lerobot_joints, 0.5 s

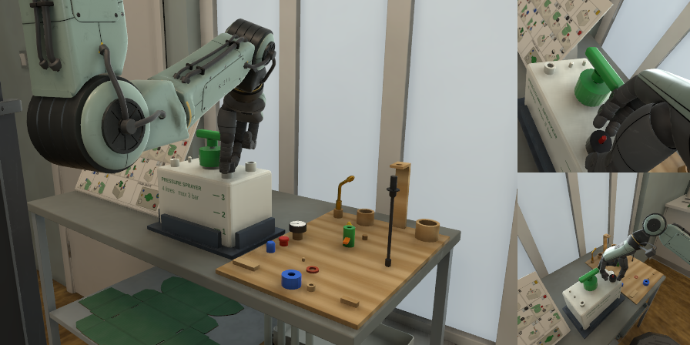R joints -65 -4 115 22 -81 -19, 169 430 184, -17 -1 -99, 0 100 -1, 34, tips 19 29 149, 31 82 150, 8 82 150, -13 48 80. Torso joints 813. Base. Camera 301 -458 385, -7 97 -24, 100 7 -1
{"j1.pos": -64.5, "j2.pos": -3.9, "j3.pos": 115.2, "j4.pos": 22.5, "j5.pos": -80.8, "j6.pos": -19.4, "grip.pos": 30, "thumb_x.pos": 19.3, "thumb_y.pos": 29.2, "thumb_z.pos": 148.9, "index_x.pos": 31.1, "index_y.pos": 82.2, "index_z.pos": 150.3, "middle_x.pos": 7.8, "middle_y.pos": 82.4, "middle_z.pos": 150.0, "ring_x.pos": -13.3, "ring_y.pos": 48.3, "ring_z.pos": 79.9, "t1.pos": 812.6, "forward.pos": 0.0, "left.pos": 0.0, "turn_left.pos": 0.0}

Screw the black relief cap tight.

{"j1.pos": -64.9, "j2.pos": -4.3, "j3.pos": 115.4, "j4.pos": 21.7, "j5.pos": -80.0, "j6.pos": -18.0, "grip.pos": 21, "thumb_x.pos": 19.3, "thumb_y.pos": 29.6, "thumb_z.pos": 148.8, "index_x.pos": 31.1, "index_y.pos": 70.8, "index_z.pos": 150.4, "middle_x.pos": 7.8, "middle_y.pos": 74.2, "middle_z.pos": 150.0, "ring_x.pos": -13.3, "ring_y.pos": 48.3, "ring_z.pos": 80.0, "t1.pos": 812.6, "forward.pos": 0.0, "left.pos": 0.0, "turn_left.pos": 0.0}
